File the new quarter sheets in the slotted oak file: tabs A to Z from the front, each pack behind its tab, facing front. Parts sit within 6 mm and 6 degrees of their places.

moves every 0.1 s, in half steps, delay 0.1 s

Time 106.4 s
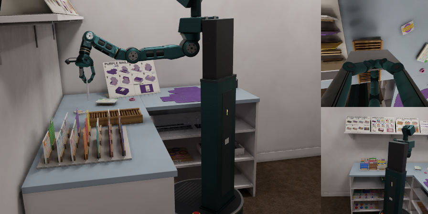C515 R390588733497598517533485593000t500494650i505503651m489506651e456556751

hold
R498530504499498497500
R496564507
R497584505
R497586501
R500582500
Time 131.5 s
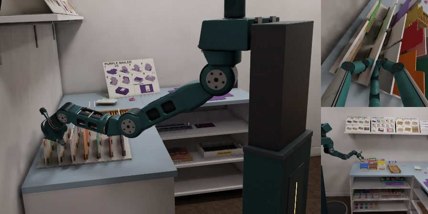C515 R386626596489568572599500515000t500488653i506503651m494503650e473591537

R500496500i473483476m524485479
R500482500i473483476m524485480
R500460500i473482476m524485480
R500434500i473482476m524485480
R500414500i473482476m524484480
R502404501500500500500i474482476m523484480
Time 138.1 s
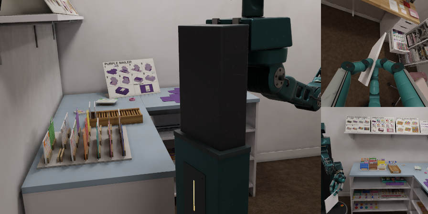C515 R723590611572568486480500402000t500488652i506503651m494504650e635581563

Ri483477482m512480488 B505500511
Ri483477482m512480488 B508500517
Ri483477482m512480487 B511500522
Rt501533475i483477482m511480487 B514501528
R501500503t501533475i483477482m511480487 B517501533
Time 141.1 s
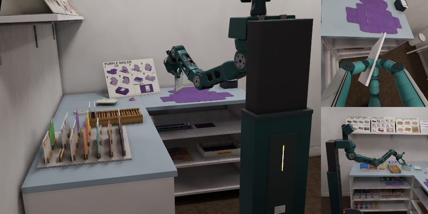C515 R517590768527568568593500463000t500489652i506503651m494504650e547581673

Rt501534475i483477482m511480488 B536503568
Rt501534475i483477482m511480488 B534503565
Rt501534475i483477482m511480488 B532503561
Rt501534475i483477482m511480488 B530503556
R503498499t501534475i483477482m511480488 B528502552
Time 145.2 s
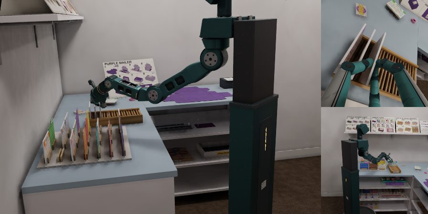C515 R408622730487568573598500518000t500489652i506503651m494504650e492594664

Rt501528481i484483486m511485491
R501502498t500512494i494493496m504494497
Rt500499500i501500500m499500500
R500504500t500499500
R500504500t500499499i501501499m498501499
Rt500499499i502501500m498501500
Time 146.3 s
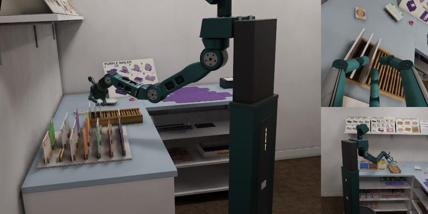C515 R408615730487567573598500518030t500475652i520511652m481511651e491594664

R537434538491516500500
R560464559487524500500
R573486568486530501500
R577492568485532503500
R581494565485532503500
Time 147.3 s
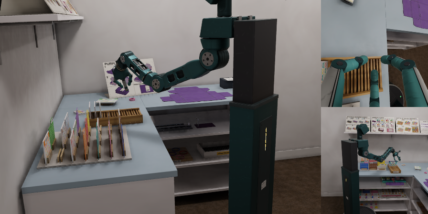C515 R445603759515583553595503468034t500474652i522512652m479512652e498585683

R584506542488532505500
R583508539488534505500
R585508536488534505500
R585506531488532505500
R584508529487532507500
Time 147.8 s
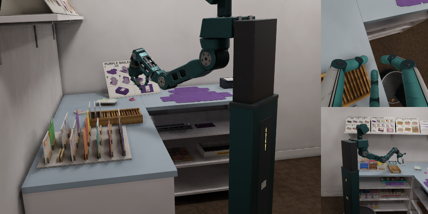C515 R469605769524590536580502440034t500474652i522512652m479512652e506584692

R581508527489532508500
R568508520491528504500
R554506513494522503500
R530504507496514503500
R511502501
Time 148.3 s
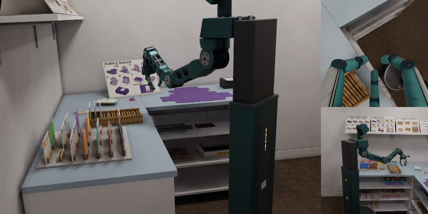C515 R488607774526594522563500422034t500474652i522512652m479512652e514584699

hold
hold
hold
B492500500
B477500500
B466500503
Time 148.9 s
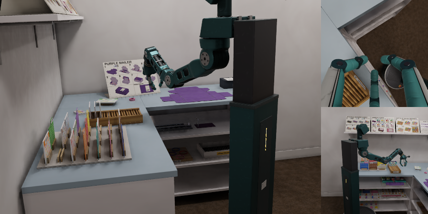C515 R489608774527594521562500421034t500474652i522512652m479512652e516584698

B465500505
B474500504
B488500504
B499500507
B502500511
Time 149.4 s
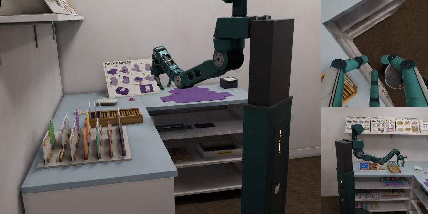C515 R500606763526594522562501422034t500474652i522512652m479512652e526584689

B501500518
B500500526
R503494495 B500500534
B500500541
B500500548
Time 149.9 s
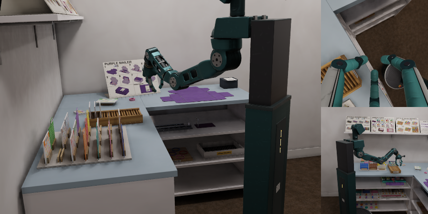C515 R486607756525594524568500427034t500474652i522512652m479512652e519584684

R496502500 B500500555
B500500561
B499500566
B499500570
B500500574
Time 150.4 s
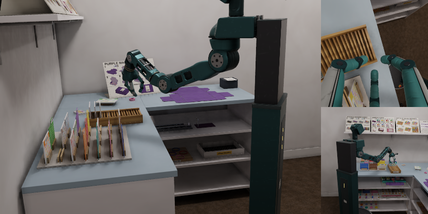C515 R457607732519594528582500443034t500474652i522512652m479512652e505584668

R498500499 B500500578
B500500580
B499500582
B499500583
B500500584
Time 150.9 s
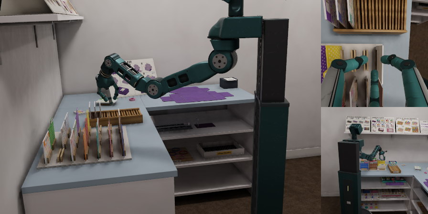C515 R426607689510594533595500470034t500474652i522512652m479512652e491584642

R502500501500498500500 B500500584
B500500582
R500500500500500500500 B500500580
B500500577
B499500574
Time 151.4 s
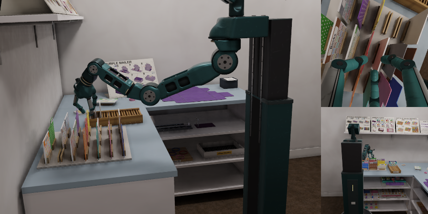C515 R410607637499594534600500502034t500474652i522512652m479512652e486584612

B499500571
B500500566
R501500503 B500500561
B500500555
B500500549
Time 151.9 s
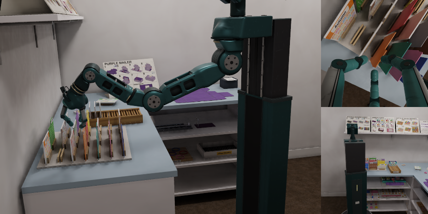C515 R409607591490594533596500527034t500474652i522512652m479512652e489584587

B500500542
R499500502 B499500535
B499500527
B500500520
R499498502 B500500513
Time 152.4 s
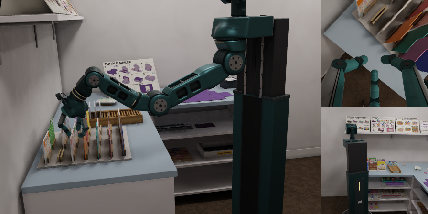C515 R414607565486594531591500542034t500474652i522512652m479512652e493584573

R498500504 B501500505
B509500500
B522500499
B531500499
R493508492 B528500498
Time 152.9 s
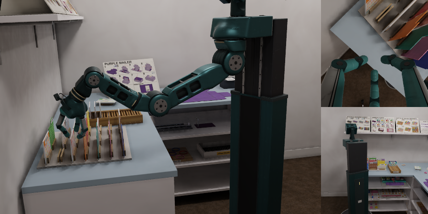C515 R412606559484594530590501544034t500474652i522512652m479512652e491584568

B515500497
B503500490
B499500475
R508490511499502502500 B499500458
B500500445
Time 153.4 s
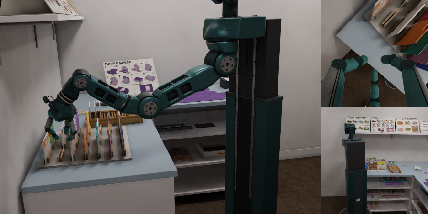C515 R404607560486594532591500541034t500474652i522512652m479512652e483584567

B500500440
B500500442
B500500451
B500500466
B500500485
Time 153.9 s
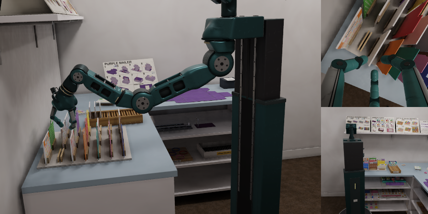C515 R398607597493594534598500520034t500474652i522512652m479512652e478584587

R497502492
hold
hold
hold
hold
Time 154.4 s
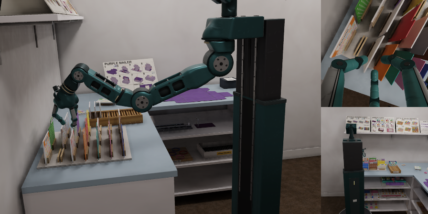C515 R398607601494594534598500517034t500474652i522512652m479512652e478584589

hold
hold
R502510517500502500500t500504500i496498500m504498500
R507522533
R507542526t500504500i496497500m504498500
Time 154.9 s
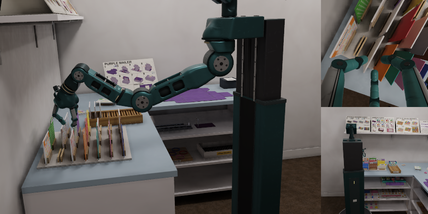C515 R398608602494594534599500517032t500475652i521512652m479512652e478584590

R502558510t500504500i496497500m504498500
R497560501t500504500i496497500m504498500
R496550498t500504500i496497500m504498500
R498534499t500504500i495497500m504498500
R498522499t500504500i495497500m504498500
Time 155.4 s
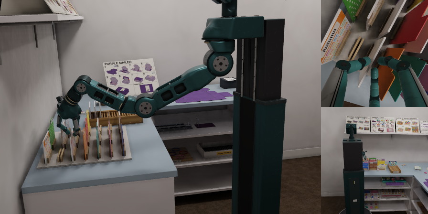C515 R399621605494594534599500516018t500482652i515508653m485509652e481591592

R498512499t500504500i495497500m504498500
Rt500504500i495497500m504497500
Rt500505500i495497500m504497500
Rt500499500i494497499m505497500
R500502500t500505498i493496496m506497497
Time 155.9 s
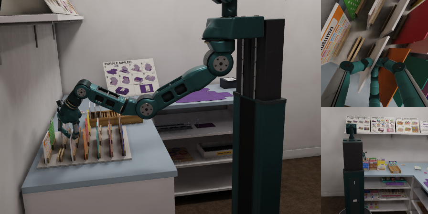C515 R399624605494594534599500517007t500486653i509505654m490506653e482592592

Rt500516491i481489486m517490487
Rt500526484i472484476m526485477
Rt500528481i470482472m529483473
Rt500527482i471483473
R500494500i471483474m528484475
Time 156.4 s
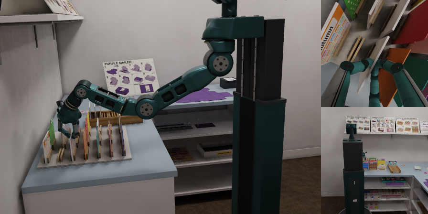C515 R398625605494594534599500517000t500488652i505503651m494503650e482592592

R500478500t500526483i470483472
R500454500
R500426500
R500404500
R500394500
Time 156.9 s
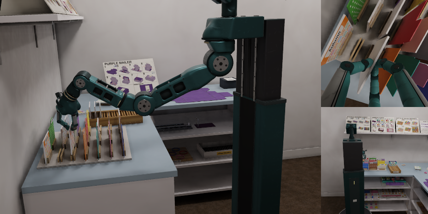C515 R398613605494594534599500517000t500488652i505503651m494503650e480588592

R499394497
R495404488499490497500
R492420477500478496500
R487448468501470494500
R485474465502466496500
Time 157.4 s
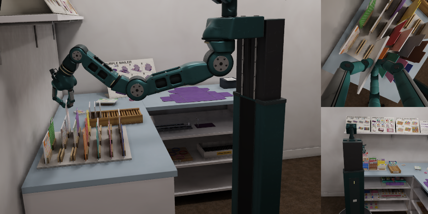C515 R397588602492594533596498527000t500488652i505503651m494503650e473572591

R484488462501464498500
R483492459498464499500
R482498457498464499500
R485502456497462501500
R486506454498462504500
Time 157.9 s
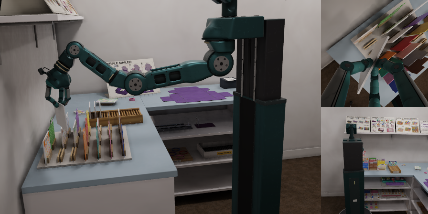C515 R392586591483594529581496558000t500488652i505503651m494503650e472566589

R485512456498464504500
R487514459496470503500
R490510468496478503500
R496506482499488502500
R500502496
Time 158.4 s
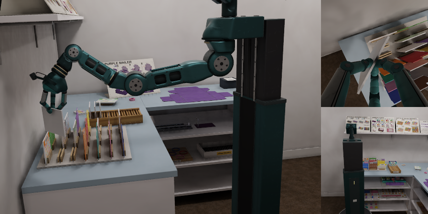C515 R389588580474594522563499578000t500488652i505503651m494503650e472566587

hold
hold
B499500500
B490500500
B476500500
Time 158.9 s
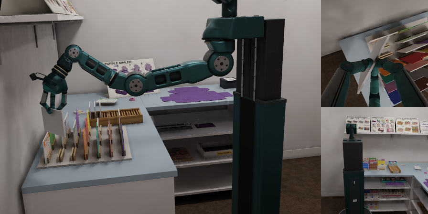C515 R389589580474594522562499578000t500488652i505503651m494503650e472566587

B465500500
B465500500
R506492501499498502500 B475500500
R495504497 B490500499
B499500495
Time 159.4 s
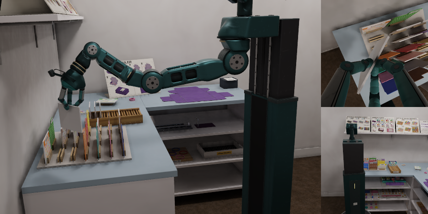C515 R405587586472594521562501579000t500488652i505503651m494503650e486566593

B501500487
B501500477
R508490506 B500500469
B500500462
R501500503 B500500455
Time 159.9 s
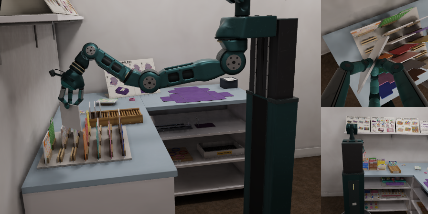C515 R402588600475594523567500574000t500488652i505503651m494503650e486566599

R496504500 B500500449
B500500443
R503498504500502500500 B500500437
B500500432
B500500427
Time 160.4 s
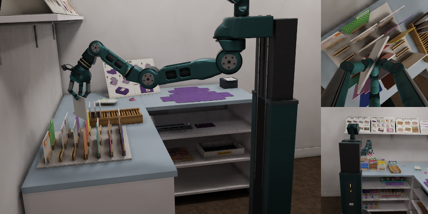C515 R404589640481594528582500557000t500488652i505503651m494503650e486566620

B500500424
B500500421
B500500419
R502498501 B500500418
B500500418
